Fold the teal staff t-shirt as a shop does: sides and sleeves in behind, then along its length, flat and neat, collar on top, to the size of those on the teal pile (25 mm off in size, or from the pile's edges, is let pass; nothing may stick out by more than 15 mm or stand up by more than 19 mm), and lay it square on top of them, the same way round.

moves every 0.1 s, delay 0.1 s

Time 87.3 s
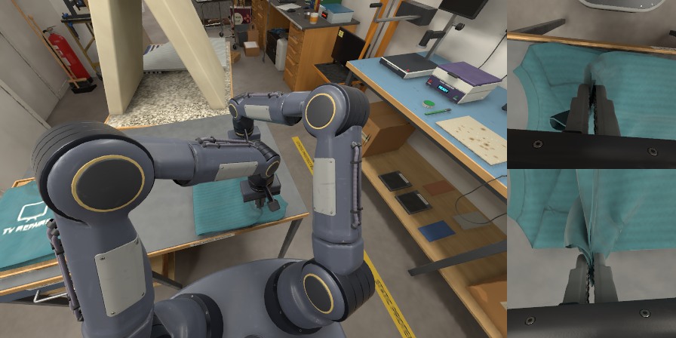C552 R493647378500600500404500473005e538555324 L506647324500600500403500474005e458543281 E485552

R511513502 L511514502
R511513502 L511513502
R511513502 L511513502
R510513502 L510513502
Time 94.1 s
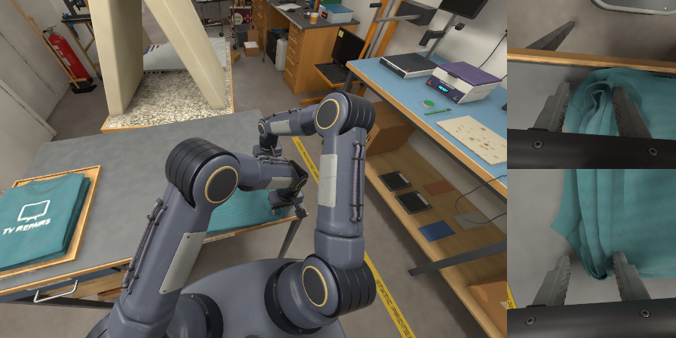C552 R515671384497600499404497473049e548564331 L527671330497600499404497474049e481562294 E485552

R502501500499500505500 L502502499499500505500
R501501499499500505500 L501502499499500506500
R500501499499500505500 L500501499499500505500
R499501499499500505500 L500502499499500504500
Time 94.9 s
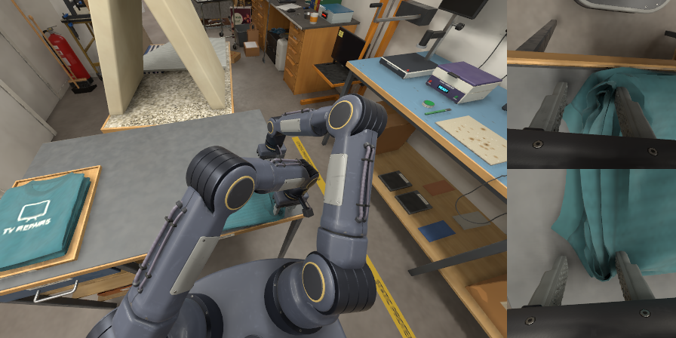C552 R515672384485599496405484474049e555566332 L528672330485599496405485474049e488566294 E485552

hold
R499501499500500501500 L499502499500500502500
R499502499499500503496 L499502499499500503496
R498502498499500503500 L498503498499500503500
R497503498499500502492 L497503498499500502492
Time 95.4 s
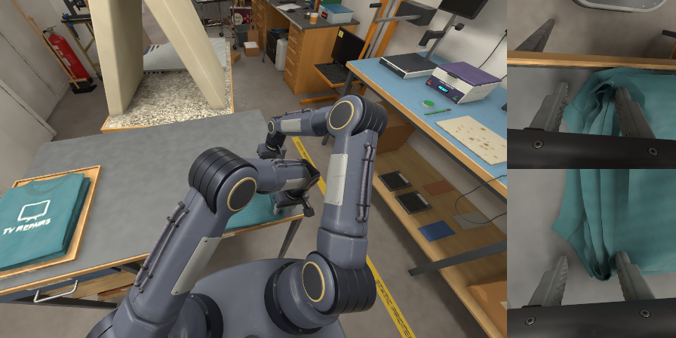C552 R515672384483598495405482474049e556567333 L528672330483598496405483474049e489567294 E485552

R496503498499500502500 L496503498499500502500
R494502497499500503493 L495503498499500503488
R493502497499500503500 L494503498499500503493
R494502497500500503495 L494502498499500503493
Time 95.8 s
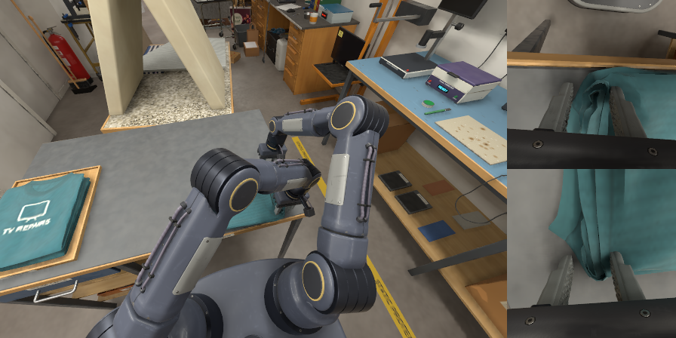C552 R515672384481598495405480474038e557567333 L528672330481598495405480474038e489568294 E485552

R493502497499500503500 L494502497499500503500
R494502497499500503493 L495502498500500503497
R494502497 L494502497
R495501498500500502497 L495502498500500502495
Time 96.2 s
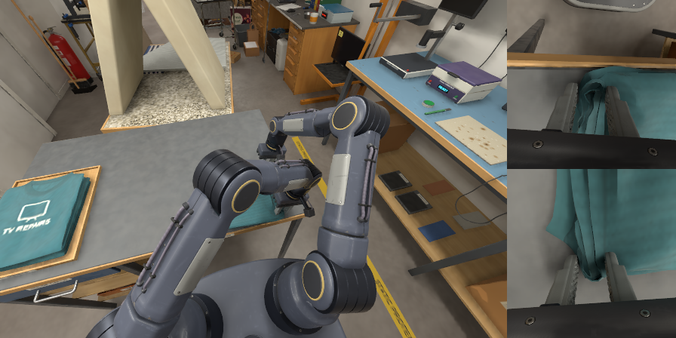C552 R514672384478597494406477475027e558568333 L527672330478597494406477474029e490568294 E485552

R494501497 L494502498499500501500
R496501498500499500495 L496501498499500500495
R496500498 L496501497
R497500498500500500496 L496501497500500500496
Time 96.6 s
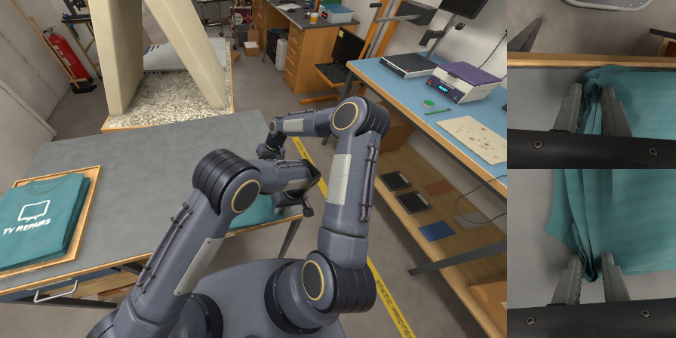C552 R512672383477597494406476474019e558568333 L525672330477597494406476475020e490568294 E485552

R497500498500501499500 L496501498
R497500498500500498497 L497501498501500499496
R497500498501500498500 L496500498501500498500
R497500498501500498493 L496501498500500497493
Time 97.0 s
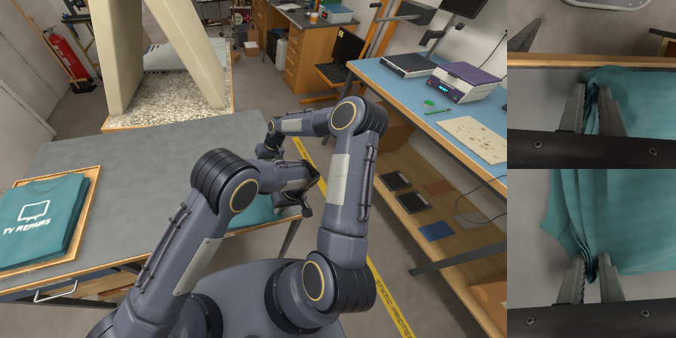C552 R511672383478597494406477474013e557567333 L525672329478597494406477475013e489567293 E485552

R497500498501500497493 L496501498500500497493
R498501498
R498501498501500497500 L497501498501500498500
R498500498 L497501498501500498500
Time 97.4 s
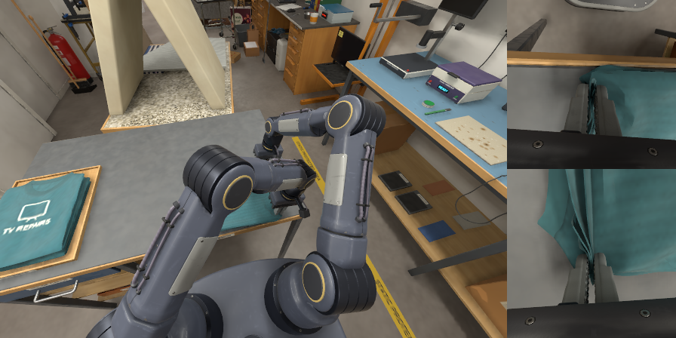C552 R511671383481598495405480474006e555566333 L524671329481598495405480475007e487565294 E485552

R498500498500500498490 L497501498500499498500
hold
L499502498500500500500
hold
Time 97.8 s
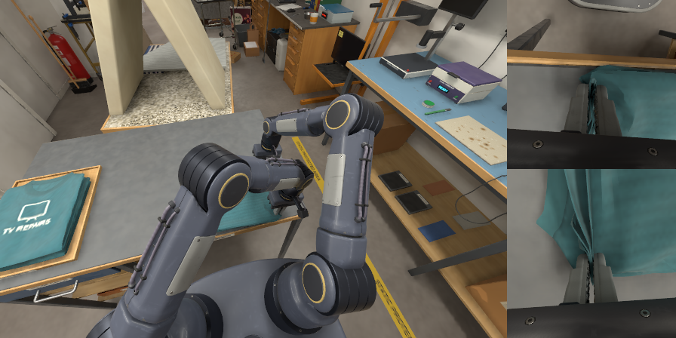C552 R510671383483598495405482474004e553566333 L523671329484599495405483474007e485564294 E485552

hold
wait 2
R500498499500500499510 L499498498500500499505
R500495499501500498518 L499495499500500499516
R499496499501500498500 L499496499500500499500
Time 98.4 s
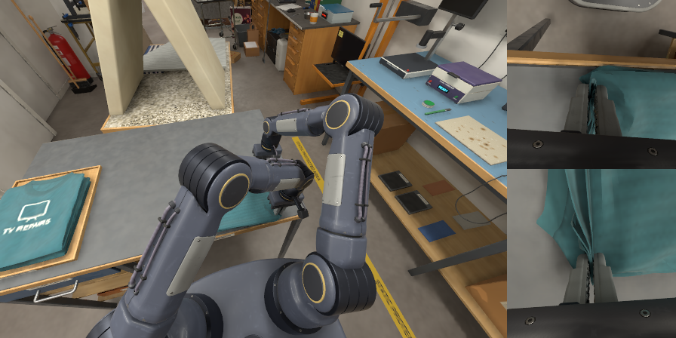C552 R510671383483598495405482474004e553566332 L523671329484599496405483474007e485564293 E485552

R499497498501500498518 L499498499500500498527
L499498499501500498500
R499498499501500498511 L499498499501500498512
hold
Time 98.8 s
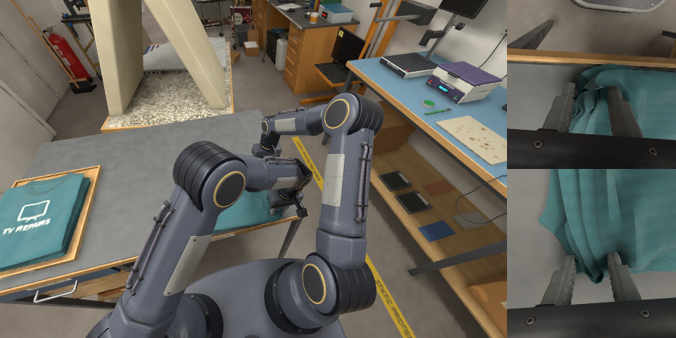C552 R510670382485599496405485474033e552564331 L523670329486599496405485474034e484562293 E485552

R499499499500500498512 L500500499500500499511
L500500499500500498500
R499499499501500499511 L499500499501500498512
R499499499501500498500e500501501 L499499499
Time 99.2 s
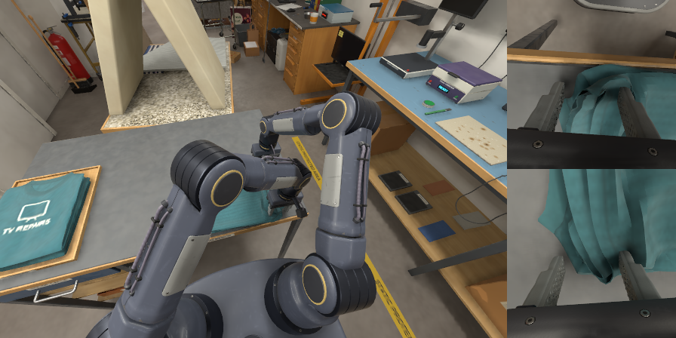C552 R510670382488599496404487474056e551564331 L524670329488599497404488474056e483562293 E485552

R499499499501500498511 L500499500501500499511
L500499500500500498500
R499499498500500499500 L499499499500500498500
hold
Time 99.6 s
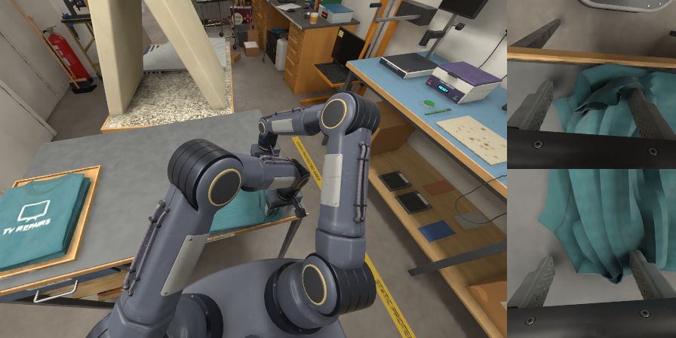C552 R510670382490599497404490474078e550564331 L524670329490599497404490474078e482561293 E485552

hold
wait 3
L499500499
L498500499
hold
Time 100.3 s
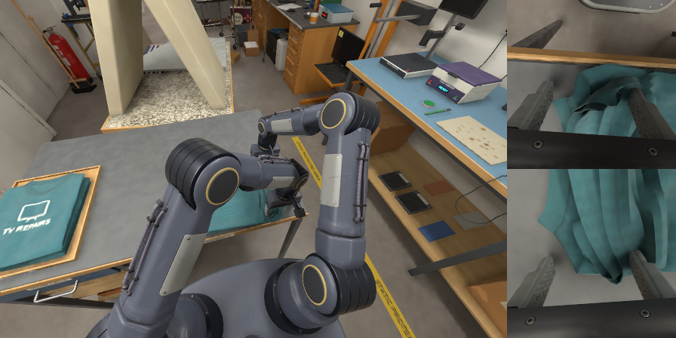C552 R510670382491600497404490474078e550564331 L524670329491600497404491474078e482561293 E485552

hold
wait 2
R500500499501500498497 L500500499501500498497
R501500500501500497496 L501501499501500497496
R501500500501500497500 L501501499501500497500
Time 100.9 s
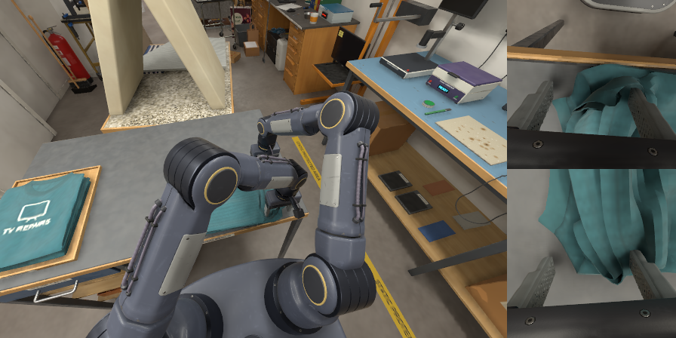C552 R510670382492600498404492473078e550564331 L523670329493600498404492474078e481561293 E485552

R501501499501500497500 L501500500501500497500
R501501499501500496500 L501500499501500497500
R501501499501500496492 L501501499501500497492
R502500500501500497500 L502500500501500497500
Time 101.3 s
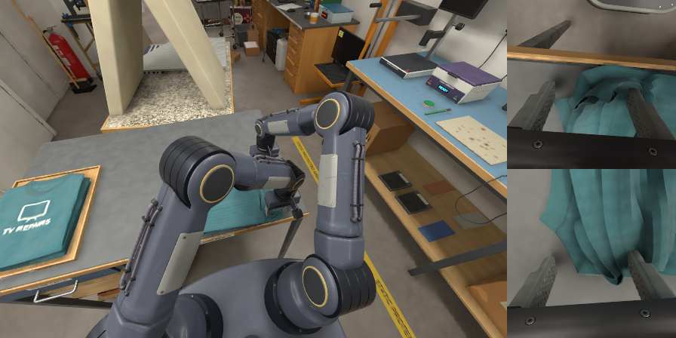C552 R511670383497600499404497473067e547564331 L524671329497600499404497474068e480560293 E485552

R503499500501500498494 L503499500501500497493
R503499500501500498500 L503499500501500497500
R503499500501500497493 L503499500501500497494
R503499500501500497500 L503499500
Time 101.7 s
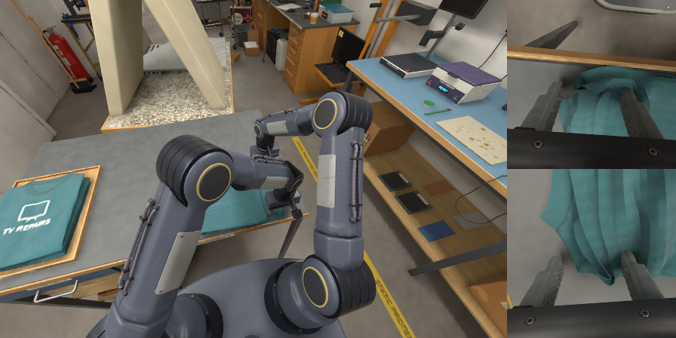C552 R512670383500600500404500474054e546563331 L525671330501600500404501474054e479560294 E485552

R503499500501500497494 L503499500500500498494
R504499499 L503499500500500497500
R503499499500500498494 L503499500501500497494
R503499500501500497500 L503500500501500498500
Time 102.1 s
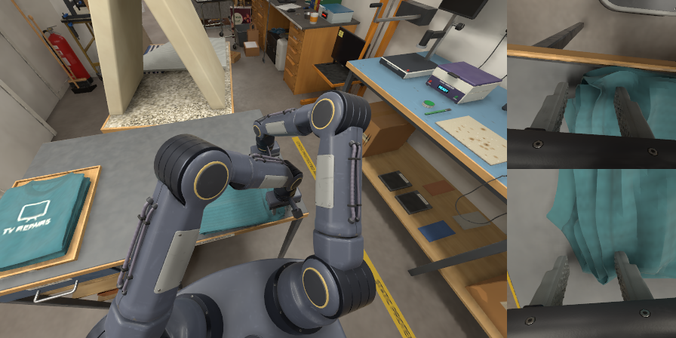C552 R514670383504600501404504473042e545563331 L527670330504600501404504474042e478560294 E485552

R502499500501500497500 L503500500501500498500
R502499500
L500499499
hold
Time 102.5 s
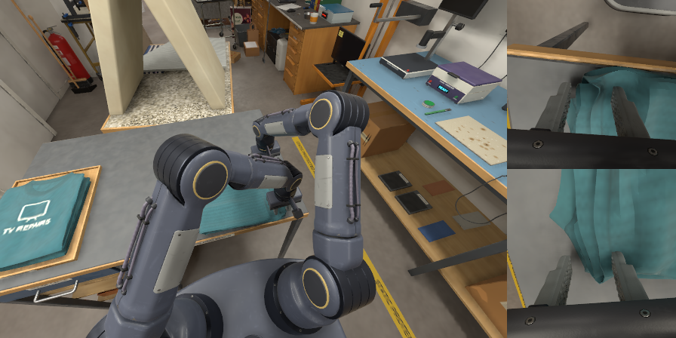C552 R515670384507600502404507474041e544563331 L528670330506600502404507474042e478559294 E485552

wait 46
R503500500 L503500500
R506500501 L506500501
R508500501 L508500501
R508500501 L508500501
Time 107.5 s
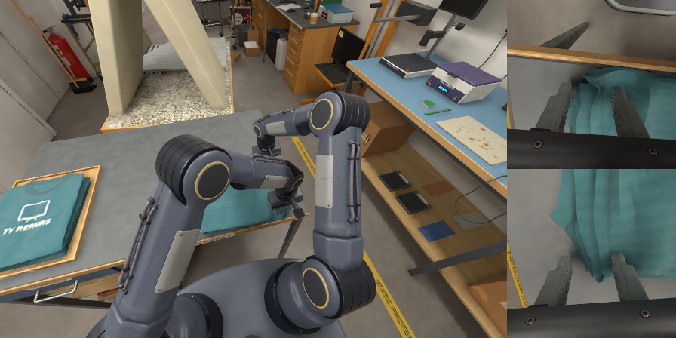C552 R516670384507600502404507473041e545563331 L529670331506600502404506474042e478560294 E485552

R508500501 L508500501
R507500501 L508500501
R507500501 L508500501
R508500501 L507501501
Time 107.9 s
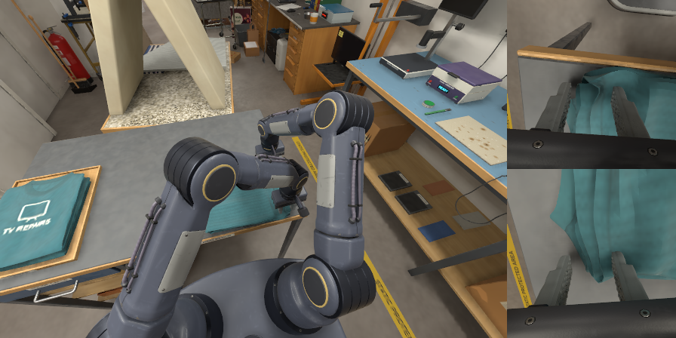C552 R520670385506600502404507474041e546563331 L533670332506600502404506474042e481562295 E485552

R508500502 L507501501
R508500502 L507501501
R508500501 L508500501
R507499501 L507500501
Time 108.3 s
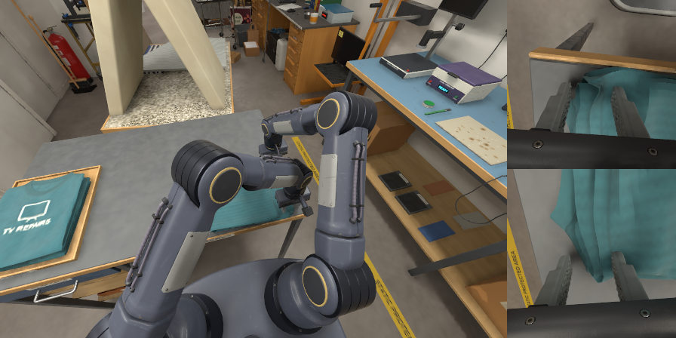C552 R523671386506600502404507474041e548563331 L536671333506600502404506474042e483564295 E485552

R505495500 L506495501
R503490500 L504490500
R502486500 L502486500
R501485500 L501486500
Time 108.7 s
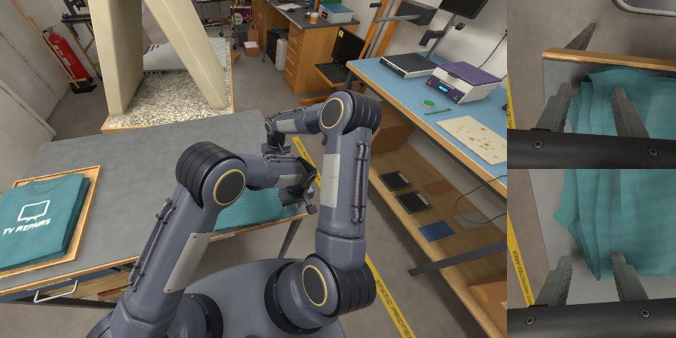C552 R526669386506600502404507474041e550562330 L539669333506600502404506474042e484564294 E485552

R501486499 L501486500
R501487499 L501487499
R501491499 L501491499
hold
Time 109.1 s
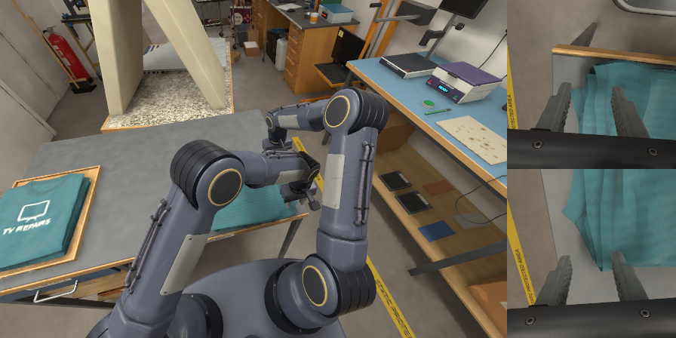C552 R526663387507600502404507473041e551559328 L539663333506600502404507474042e483562293 E485552

hold
hold
R495498498 L494498498e493499503
R489495497 L489496497
